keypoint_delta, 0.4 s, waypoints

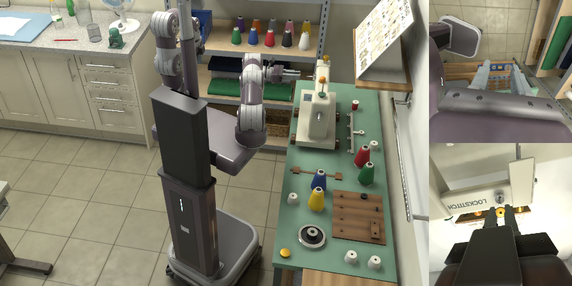R 359 1187 1785, 98 0 -20, 20 1 98, 19. L -129 1091 1764, 5 99 13, 37 -14 92, 44. Base. Camera 1418, -3 67 74, 100 4 0

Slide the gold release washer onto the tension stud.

R525500494504499516497499478 L501500500499500499499500499 B500500500
